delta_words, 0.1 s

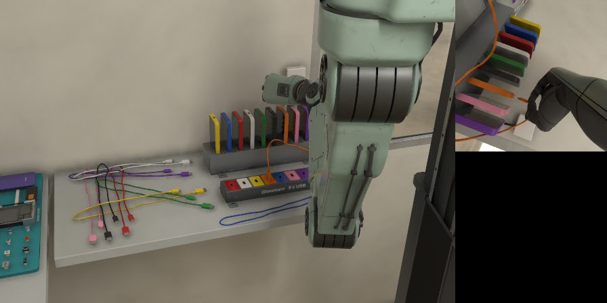R 154 561 1401, 22 32 92, -97 -5 25, 0, tips 22 49 129, 25 62 131, 8 54 75, -14 51 67. Camera 1612, 0 47 88, 100 1 0

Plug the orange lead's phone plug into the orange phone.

R left 2 up 1 near 1 tipaway 1 ccw 5 tipright 1t505524485i505478482m500500500r500500500
